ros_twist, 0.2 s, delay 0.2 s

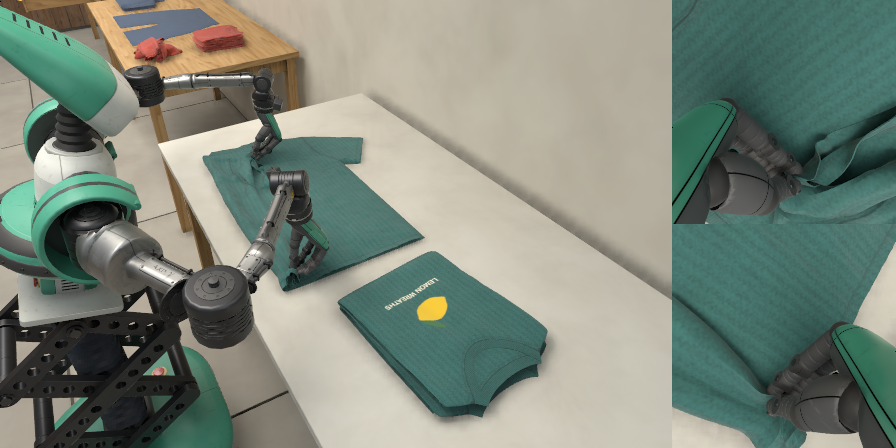R 440 -223 32, -47 0 -88, 88 -1 -47, 0, tips 15 42 125, 21 55 127, 4 54 127, -13 48 122, -28 49 110. L 538 275 41, -68 0 -73, -73 -1 68, 0, tips 14 -40 125, 21 -51 126, 4 -51 126, -13 -47 122, -28 -49 109. Base. Camera 138 -1044 793, 35 72 -60, 88 -47 -4

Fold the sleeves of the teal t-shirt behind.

right_twist: {linear: {x: 0.002, y: 0.002, z: -0.002}, angular: {x: 0.00, y: 0.00, z: 0.00}}
right_gripper: {position: 0.000}
right_thumb: {thumb_x: -0.001, thumb_y: -0.006, thumb_z: 0.006}
right_index: {index_x: 0.000, index_y: 0.005, index_z: 0.004}
right_middle: {middle_x: 0.000, middle_y: 0.000, middle_z: 0.000}
right_ring: {ring_x: 0.000, ring_y: 0.000, ring_z: 0.000}
right_little: {little_x: 0.000, little_y: 0.000, little_z: 0.000}
left_twist: {linear: {x: 0.000, y: 0.000, z: 0.000}, angular: {x: 0.00, y: 0.00, z: 0.00}}
left_gripper: {position: 0.000}
left_thumb: {thumb_x: -0.001, thumb_y: 0.006, thumb_z: 0.004}
left_index: {index_x: 0.000, index_y: 0.000, index_z: 0.000}
left_middle: {middle_x: 0.000, middle_y: 0.000, middle_z: 0.000}
left_ring: {ring_x: 0.000, ring_y: 0.000, ring_z: 0.000}
left_little: {little_x: 0.000, little_y: 0.000, little_z: 0.000}
cmd_vel: {linear: {x: 0.000, y: 0.000}, angular: {z: 0.00}}
